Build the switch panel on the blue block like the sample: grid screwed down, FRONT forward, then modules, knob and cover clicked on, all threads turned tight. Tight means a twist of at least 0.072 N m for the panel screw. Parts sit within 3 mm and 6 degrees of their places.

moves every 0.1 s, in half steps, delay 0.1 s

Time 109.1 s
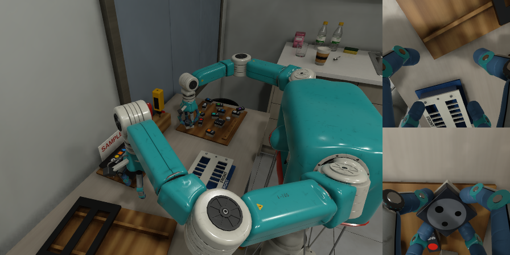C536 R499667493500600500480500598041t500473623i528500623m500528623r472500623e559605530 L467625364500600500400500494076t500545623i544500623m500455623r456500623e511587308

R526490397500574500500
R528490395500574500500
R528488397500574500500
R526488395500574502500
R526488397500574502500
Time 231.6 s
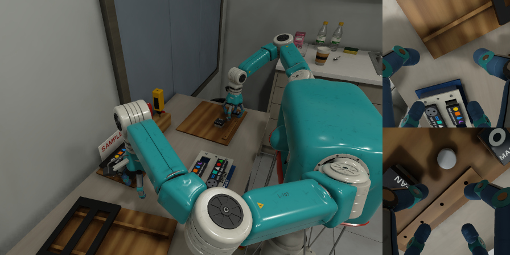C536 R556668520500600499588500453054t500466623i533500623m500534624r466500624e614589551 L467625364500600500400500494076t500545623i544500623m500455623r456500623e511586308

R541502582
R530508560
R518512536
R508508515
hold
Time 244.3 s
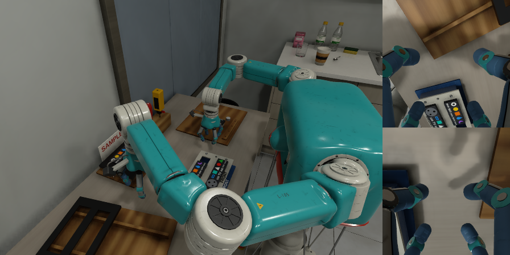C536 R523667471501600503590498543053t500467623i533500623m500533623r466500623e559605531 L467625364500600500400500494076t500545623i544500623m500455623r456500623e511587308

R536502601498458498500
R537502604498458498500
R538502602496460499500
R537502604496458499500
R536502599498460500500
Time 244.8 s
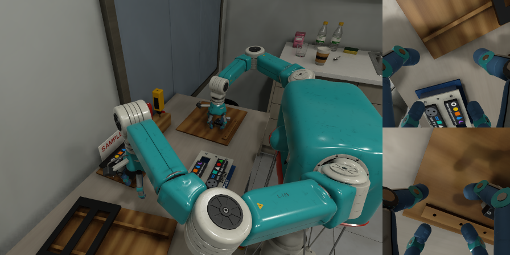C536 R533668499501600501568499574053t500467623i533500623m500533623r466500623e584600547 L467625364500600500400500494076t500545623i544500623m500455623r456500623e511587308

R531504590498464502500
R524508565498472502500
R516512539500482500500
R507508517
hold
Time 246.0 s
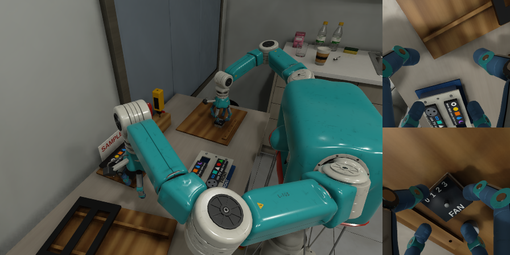C536 R539673515500600500551500586052t500468623i532500623m500532623r467500623e597597550 L467625364500600500400500494076t500545623i544500623m500455623r456500623e511586308

R500518500
R502514498t500504500i495500500m500496500r504500500
R502508498t500505500i494500500m500490500r510500500
Rt500505500i494500500m500495500r505500500
Rt500505500i494500500m500495500r505500500
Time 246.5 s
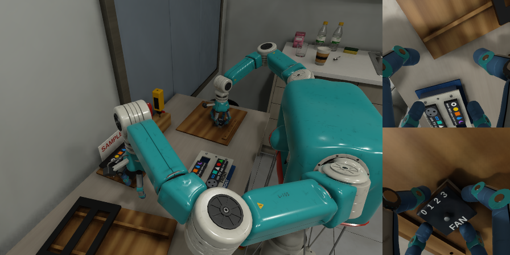C536 R539677515500600500552500586045t500471623i529500624m500529623r471500623e596599550 L467625364500600500400500494076t500545623i544500623m500455623r456500623e511586308

Rt500502499i496500499m500496499r504500499
Rt500504498i493500497m500493497r508500497
R502496500m500494498r507500498
R500480498i494500498r506500498
R499460494500504500500t500503499
R491450468500518500500m500494498
R482450438500534500500t500504499i493500498m500493498r507500498
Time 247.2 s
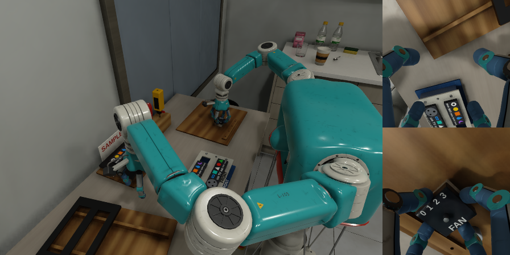C536 R538672513500600500554500584042t500472623i528500623m500527623r472500623e595597550 L467625364500600500400500494076t500545623i544500623m500455623r456500623e511586308

R474464414502544500500
R472478400502552500500
R471486398500556500500e409516462
R469484395500556502500
R469484395500556502500
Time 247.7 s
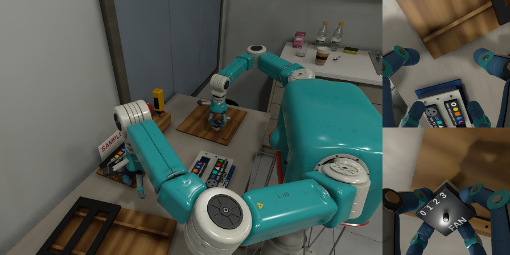C536 R530665489500600500585500553041t500472623i528500623m500527623r472500623e573601541 L467625364500600500400500494076t500545623i544500623m500455623r456500623e511586308

R471486398500556502500
R471486396500558500500
R469486395500556500500
R469486395500556502500
R471486398500556502500
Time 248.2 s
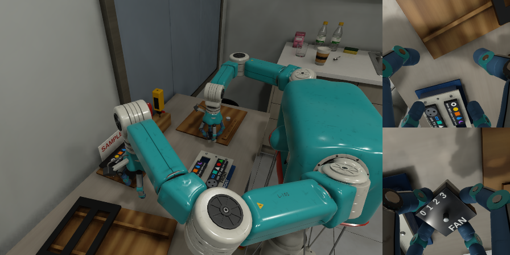C536 R521662461500600500600500504041t500472623i528500623m500527623r472500623e551604522 L467625364500600500400500494076t500545623i544500623m500455623r456500623e511586308

R474486400500554502500
R475486407500550502500
R479492430500538502500
R487498457500524500500
R495504479500512500500
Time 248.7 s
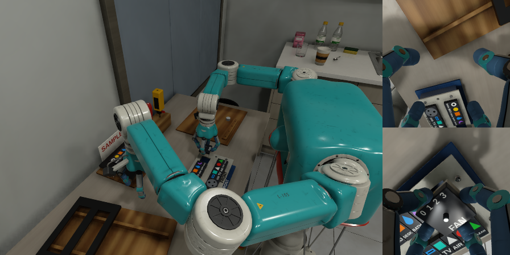C536 R514660439500600500593500464041t500472623i528500623m500527623r472500623e541605505 L467625363500600500400500494076t500545623i544500623m500455623r456500623e511586308

R501506494
R502506500
R502504500
R502502500
hold
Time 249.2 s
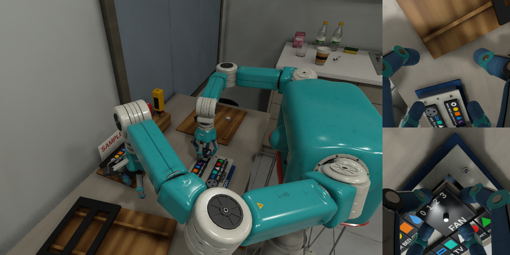C536 R514662436500600500591500459041t500472623i528500623m500527623r472500623e540606503 L467625364500600500400500494076t500545623i544500623m500455623r456500623e511586308

hold
hold
R504502499
R507510497500502500500
R506516499
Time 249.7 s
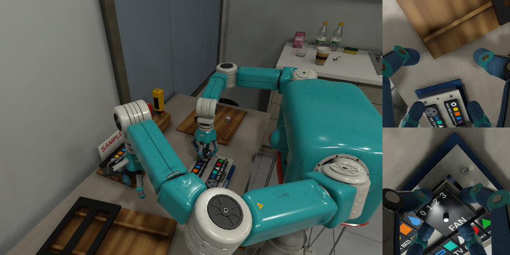C536 R514663436500600500591500459041t500472623i528500623m500527623r472500623e540606503 L467625364500600500400500494076t500545623i544500623m500455623r456500623e511586308

R504518499
R502516500
R500514500
R500508500
hold
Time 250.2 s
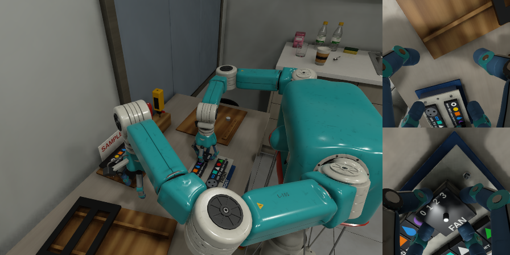C536 R514668436500600500591500459041t500472623i528500623m500527623r472500623e540609503 L467625364500600500400500494076t500545623i544500623m500455623r456500623e511586308

hold
R502500498t500507498i488501496m500489496r512501496
R502502498t500509497i485501495m500486495r515501495
Rt500503499i495500499m500495499r505500499
R502502500t500499500i501500500m500501500r499500500
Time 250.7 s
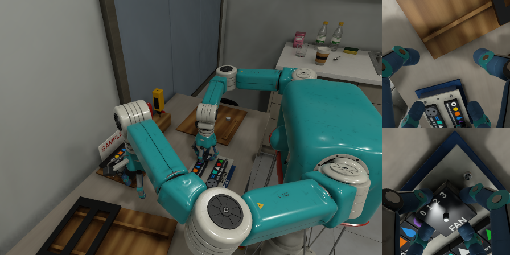C536 R514668436500600500591500459041t500473623i528500623m500527623r473500623e540610503 L467625364500600500400500494076t500545623i544500623m500455623r456500623e511586308

Rt500497500i502500500m500503500r497500500
Rt500497500i503500500m500503500r496500501
Rr496500501
R502498498
R502490498r495500501
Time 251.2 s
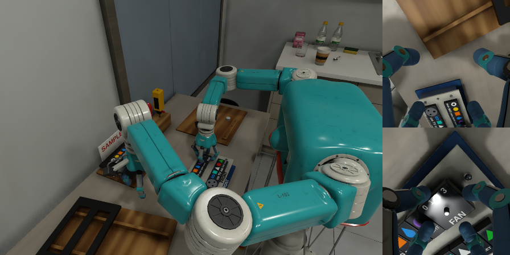C536 R514668436500600500591500459048t500469623i531500624m500530623r472500622e540610503 L467625364500600500400500494076t500545623i544500623m500455623r456500623e511586308

R502480498r494500502
R502474500m500501500r497500501
R502474500r499500500
R502484500r501500499
R500492500
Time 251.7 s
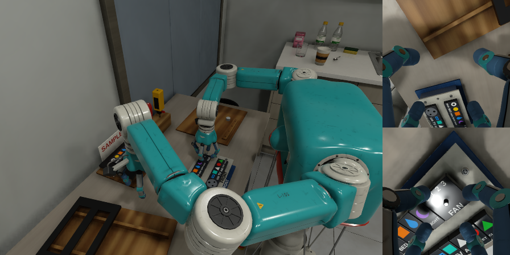C536 R514664436500600500591500459048t500469623i531500624m500531623r468500623e540607503 L467625364500600500400500494076t500545623i544500623m500455623r456500623e511586308

hold
Rt500508500i490500499m500492500r508500500
Rt500512500i487500499m500488500r512500500
Rt500512500i488500499m500488500r512500500
Rt500504499i493500498m500494498r506500498
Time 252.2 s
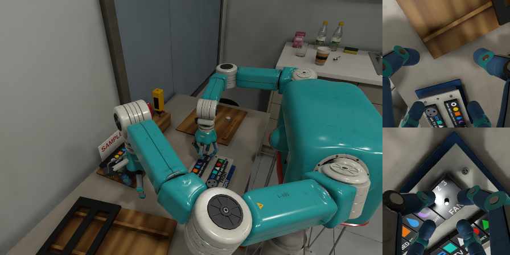C536 R514664436500600500591500459029t500480623i521500623m500522623r478500623e540607503 L467625364500600500400500494076t500545623i544500623m500455623r456500623e511586308

Rt500515493i478500489m500478489r522500489
Rt500504498i496500498m500495498r505500498
Rt500512494i485500492m500484492r516500492
Rt500494504i509500505m500508505r492500505
R502504500t500500501i498500500m500498500r502500500
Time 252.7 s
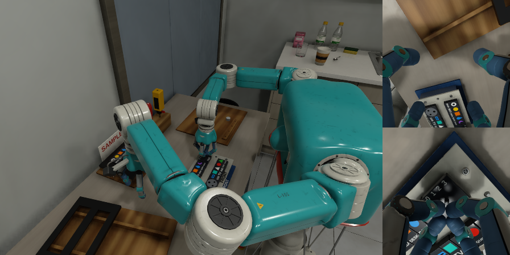C536 R514664436500600500591500459004t500491618i507500617m500508618r492500617e540607503 L467625364500600500400500494076t500545623i544500623m500455623r456500623e511586308

R502516500t500493504i509500505m500509505r491500505
R502524500
R502528500
R502528498
R502530498
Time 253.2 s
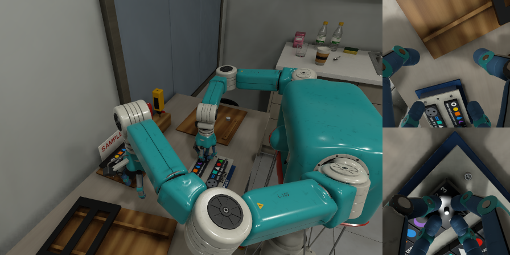C536 R514668436499600500591501459019t500484622i516500622m500516622r484500622e540610503 L467624364500600500400500494076t500545623i544500623m500455623r456500623e511586308

R502534500t500499501i502500501r498500501
Rm500502502
R500524500t500493501i507500502m500507502r493500502
R502506500i508500502m500508502r492500502
R503484505500498498500t500488501i512500502m500513502r487500502
R508458515500496500500t500489502i513500502m500513503r487500503
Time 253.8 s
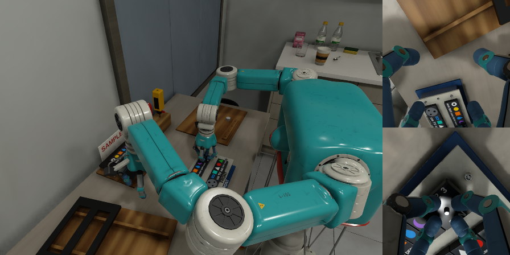C536 R514668436500600500591500459026t500480622i519500622m500519622r482500622e540609503 L467625364500600500400500494076t500545623i544500623m500455623r456500623e511587308

R520454540500490500500t500496501i505500501m500506501r494500501
R532476572500482500500t500502500i499500500m500499500r501500500
R539502596500476500500m500497499r503500499
R542510602500476498500
R544510603500474498500t500501500
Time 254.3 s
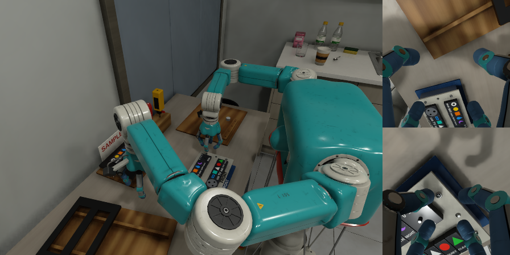C536 R520663450500600500596500470038t500475623i526500624m500526624r474500624e547606516 L467625364500600500400500494076t500545623i544500623m500455623r456500623e511586308

R544508601500474500500m500499500r501500500e579488586
R542508600500476500500e582482577
R542510600500476500500
R542512598500476498500
R542510600500474498500
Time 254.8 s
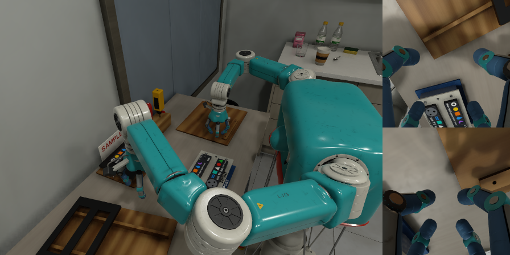C536 R533667480500600500600500495036t500476623i525500624m500525623r476500623e574602542 L467625364500600500400500494076t500545623i544500623m500455623r456500623e511587308

R542508600500474500500
R542510600500474500500
R542510600500476500500
R542510600500476500500
R541510596500476500500
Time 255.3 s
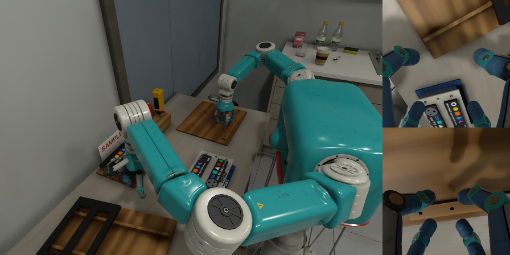C536 R544670508500600500598500519036t500476623i525500624m500524623r476500623e601595551 L467625364500600500400500494076t500545623i544500623m500455623r456500623e511587308

R541510594500476500500
R532512576500480500500
R520518550500486500500
R510516522
R505508507500498500500
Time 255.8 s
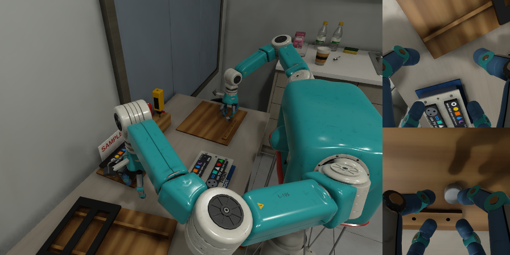C536 R552674527500600500594500535036t500476623i525500624m500524623r476500623e613590551 L467625364500600500400500494076t500545623i544500623m500455623r456500623e511587308

R502500500
hold
hold
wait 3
R500498498
hold
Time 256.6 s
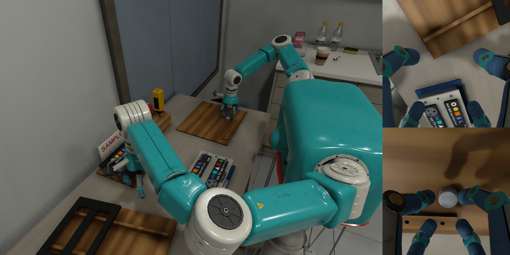C536 R552674527500600500594500535036t500476623i525500624m500524623r476500623e613591551 L467625364500600500400500494076t500545623i544500623m500455623r456500623e511587308

hold
R502498500
R502500500t500501500i498500500r501500500
R501510504t500506498i491500497m500493497r508500497
R501522506t500502500i497500500m500497500r502500500
R501528504t500506498i491500497m500491497r508500497e489508502
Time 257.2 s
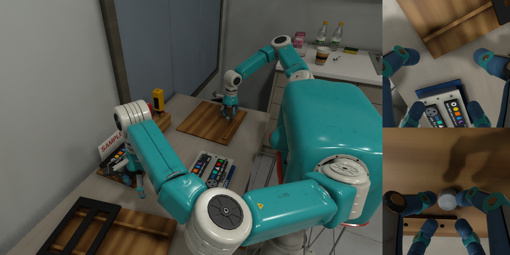C536 R552677528500600500594500535028t500479622i520500622m500521622r480500622e612592551 L467625364500600500400500494076t500545623i544500623m500455623r456500623e511587308

R502526502t500499501i502500501m500501501r498500501
R500514500
hold
hold
Rt500504500i496500500m500497500r503500500
Rt500505500i495500500m500496500r504500500
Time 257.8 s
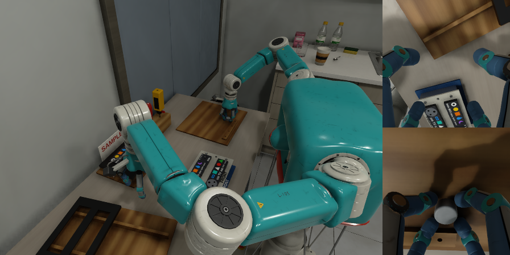C536 R552681528500600500594500535029t500478623i521500623m500521623r478500623e611593551 L467625364500600500400500494076t500545623i544500623m500455623r456500623e511586308

Rt500505500i495500500r504500500
Rt500505500i495500500m500496500r504500500
Rt500502500i494500500m500496500r504500500
Rt500507497i490500496m500492497r508500497
Rt500520488i472500481m500473483r527500483
Rt500530477i460500463m500461465r539500465
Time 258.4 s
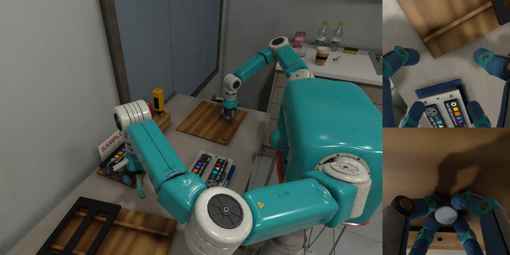C536 R552681528500600500594500535019t500484623i515500624m500517623r483500623e611593551 L467625364500600500400500494076t500545623i544500623m500455623r456500623e511586308

R502496498t500532472i458500456m500458458r542500458 L504498499
R501480494t500531474i459500458m500459460r541500460 L513496494500496500500
R496464485 L523496486500490500500
R483462455 L539496476500482500500
R470472424 L552498468500476500500
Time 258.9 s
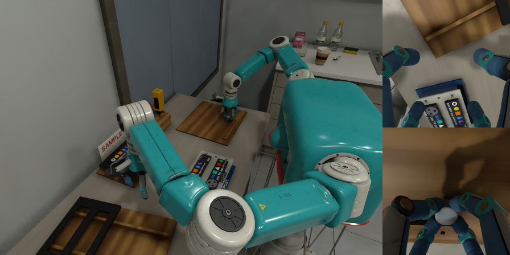C536 R551676526500600500594500535016t500486622i514500622m500516622r484500622e610592551 L470625362500600500401500489076t500545623i544500623m500455623r456500623e513586304

R461478404 L557498465500474500500
R460478400e415530490 L554498467500476500500e519498471
R460478398e408530482 L543498475500482500500
R461480396e401526473 L529500483500488500500
R460480398502498500500e398524465 L516498490
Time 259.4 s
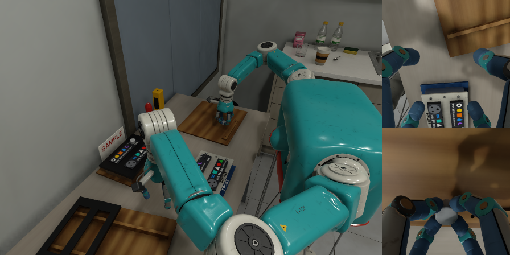C536 R540671500500600500594500535016t500486622i514500622m500516622r484500622e587600548 L483625354499600500405499469076t500545623i544500623m500455623r456500623e520586293

R460480400
R460480398
R461482396
R461480396
R460480398
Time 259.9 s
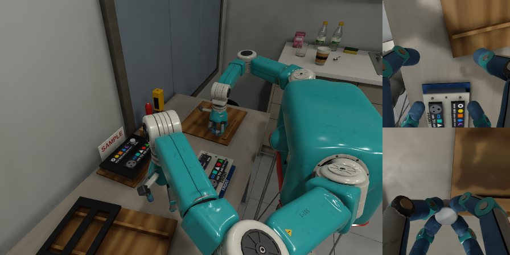C536 R530667475500600500593500536016t500486622i514500622m500516622r484500622e566605536 L484625353499600500405499468076t500545623i544500623m500455623r456500623e521586292

R460480398
R460480398
R462480400
R467482407
R475490429
